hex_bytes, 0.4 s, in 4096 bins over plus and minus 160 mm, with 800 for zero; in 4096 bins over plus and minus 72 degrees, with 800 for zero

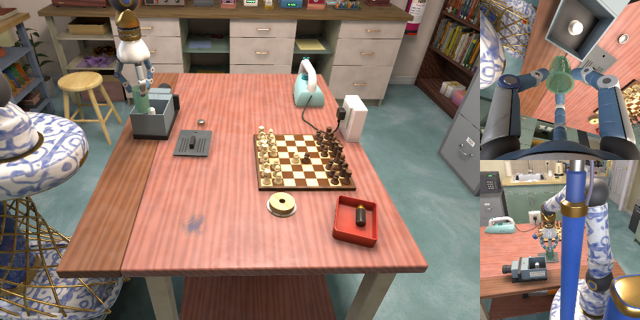R -294 434 913, -1 100 0, 100 1 -2, 41, tips 0 -28 146, 25 14 146, -24 14 146. Base. Camera 637, 1 61 79, 100 -2 0

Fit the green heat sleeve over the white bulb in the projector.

B227F6858800800800D08800800800800800800800800800800800800
